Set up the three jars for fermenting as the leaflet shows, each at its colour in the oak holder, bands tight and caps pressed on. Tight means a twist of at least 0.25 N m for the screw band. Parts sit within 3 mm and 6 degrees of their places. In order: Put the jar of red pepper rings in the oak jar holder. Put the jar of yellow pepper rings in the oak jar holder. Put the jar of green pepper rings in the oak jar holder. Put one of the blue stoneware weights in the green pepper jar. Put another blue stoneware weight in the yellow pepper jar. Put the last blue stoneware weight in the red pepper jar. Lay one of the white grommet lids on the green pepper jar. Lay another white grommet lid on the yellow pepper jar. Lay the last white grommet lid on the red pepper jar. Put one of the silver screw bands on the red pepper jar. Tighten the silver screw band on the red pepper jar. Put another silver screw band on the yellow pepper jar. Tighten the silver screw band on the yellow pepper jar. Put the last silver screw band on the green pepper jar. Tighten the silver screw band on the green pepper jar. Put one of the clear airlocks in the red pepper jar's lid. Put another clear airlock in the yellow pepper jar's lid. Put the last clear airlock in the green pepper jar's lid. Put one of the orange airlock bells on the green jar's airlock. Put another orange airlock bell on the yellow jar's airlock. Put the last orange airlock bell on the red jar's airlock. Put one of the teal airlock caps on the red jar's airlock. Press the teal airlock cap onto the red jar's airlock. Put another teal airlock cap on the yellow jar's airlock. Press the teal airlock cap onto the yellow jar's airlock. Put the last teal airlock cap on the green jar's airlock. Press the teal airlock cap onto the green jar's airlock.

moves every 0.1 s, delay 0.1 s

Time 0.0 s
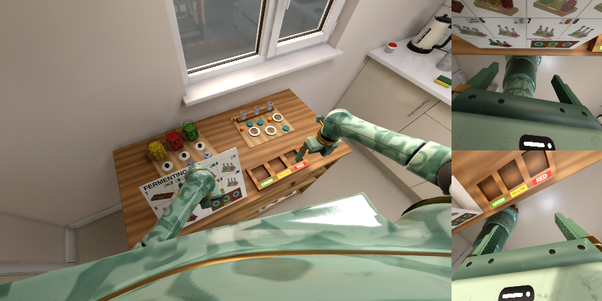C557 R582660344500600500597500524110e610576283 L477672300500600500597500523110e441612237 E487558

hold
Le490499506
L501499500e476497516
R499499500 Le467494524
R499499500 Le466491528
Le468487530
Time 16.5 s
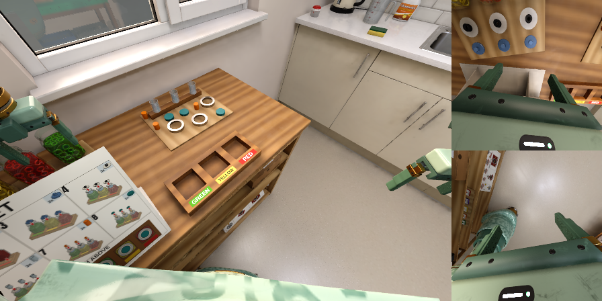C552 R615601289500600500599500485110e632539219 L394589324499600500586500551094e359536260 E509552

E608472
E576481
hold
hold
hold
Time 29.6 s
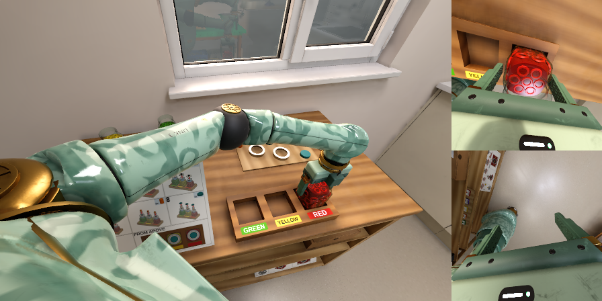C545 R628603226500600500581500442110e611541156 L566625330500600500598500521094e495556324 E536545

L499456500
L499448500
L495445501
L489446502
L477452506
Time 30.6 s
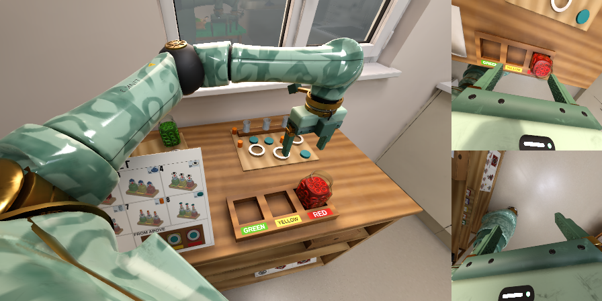C545 R628603226500600500581500442110e611541156 L544585336501600501597499523094e473532339 E536545

L444505516499498501500
L445507516499498501500
L445507515
L444507515500498501500
L444507516
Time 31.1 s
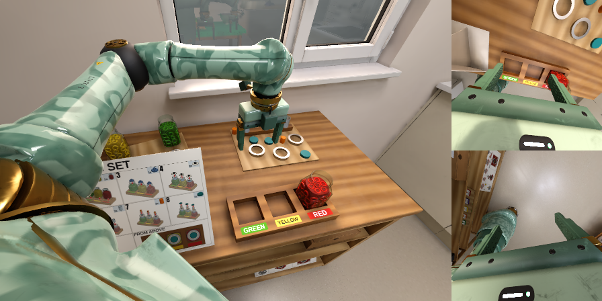C545 R628603226500600500581500442110e611541156 L515588345501600500597499526094e444533344 E536545

L444507516500498501500
L445507516499498501500
L445507515499498501500
L445507515
L445506515500498500500
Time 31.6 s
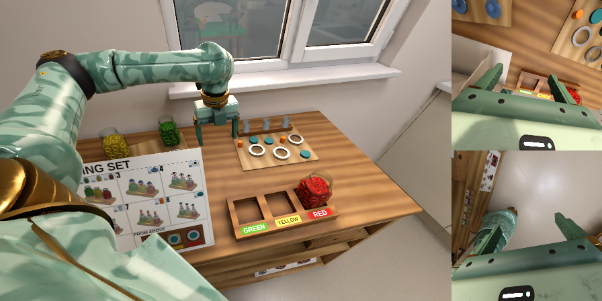C545 R628603226500600500581500442110e611541156 L486591353500600500596500529094e417536339 E536545

L445506516
L445506516500498501500
L446505515500498501500
L446505515
L446506515501498501500
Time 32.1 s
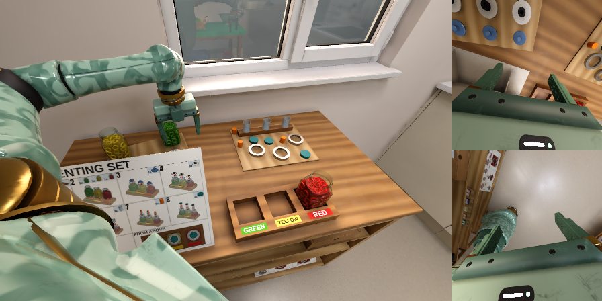C545 R628603226500600500581500442110e611541156 L457594362501600500595500532094e395539326 E536545

L446506516
L446506515500498500500
L446505515500498500500
L446505515
L446505516500498501500
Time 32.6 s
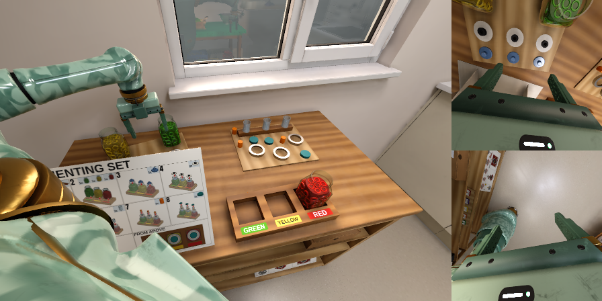C545 R628603226500600500581500442110e611541156 L428598370501600500594499535094e383539314 E536545

L446506516
L447506516501498500500
L447506515501498500500
L447505515
L452505514500499501500
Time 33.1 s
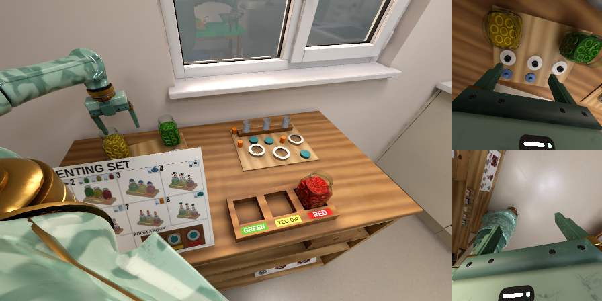C545 R628603226500600500581500442110e611541156 L399601378501600500592499538094e380538309 E536545

L460504512500498501500
L469503510
L478503507
L489502504
hold
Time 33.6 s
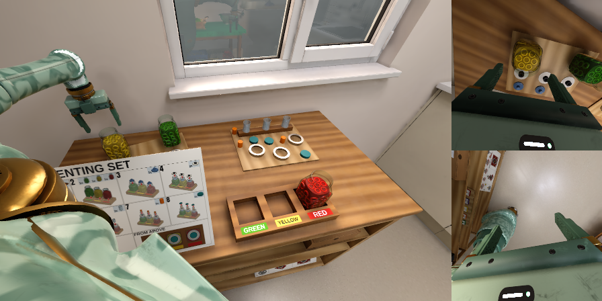C545 R628603226500600500581500442110e611541156 L381603384500600499592500540094e382539312 E536545

L500499500
hold
hold
L500500500
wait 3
L500512501501500500500
L500524503
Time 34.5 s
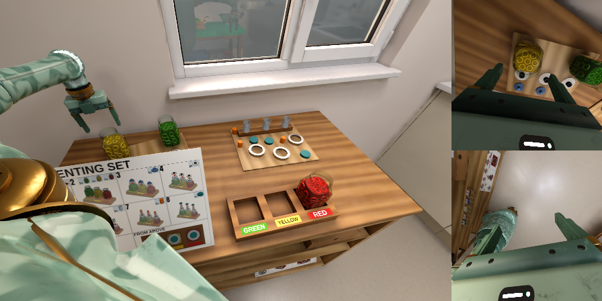C545 R628603226500600500581500442110e611541156 L381603384500600499592500540094e382539312 E536545

L500532502
L501534501
L500532500
L500527500
L500521500
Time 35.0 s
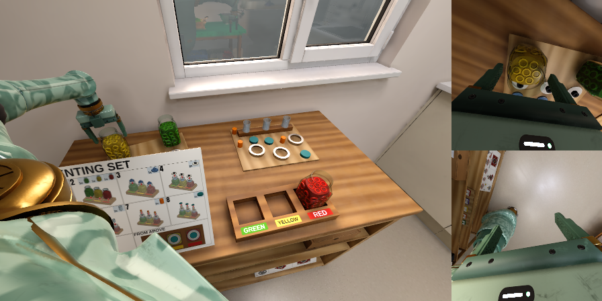C545 R628603226500600500581500442110e611541156 L381619385500600500592500540094e385541315 E536545

L500515500
L499507500
L500502499
hold
hold
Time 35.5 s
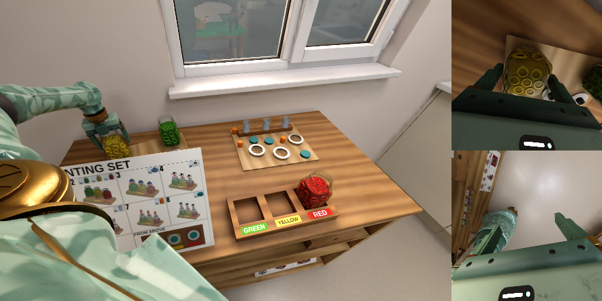C545 R628603226500600500581500442110e611541156 L381626385500600500592500540094e386542318 E536545

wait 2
L501499500
L501500501
hold
L500500500
hold
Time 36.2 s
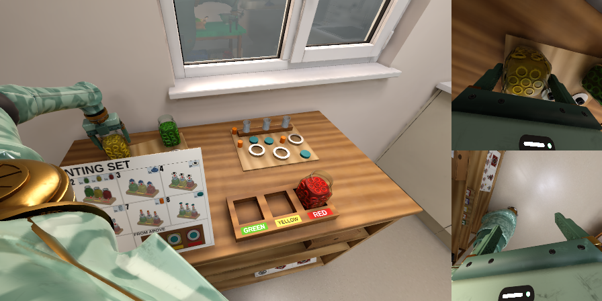C545 R628603226500600500581500442110e611541156 L381626385500600500592500540094e387542318 E536545

hold
L500499500500500500472
hold
hold
L501500500
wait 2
L501483500
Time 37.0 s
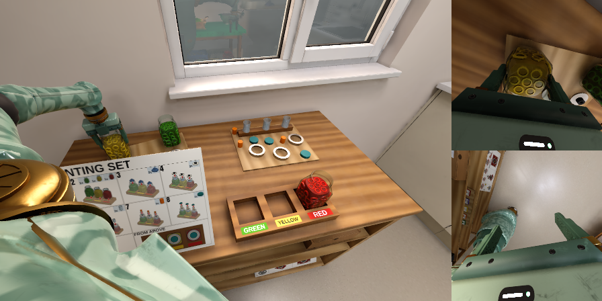C545 R628603226500600500581500442110e611541156 L381626385500600500592500540080e387542318 E536545

L501465500
L500449499
L500440498
L502438499
L506441500500501499500
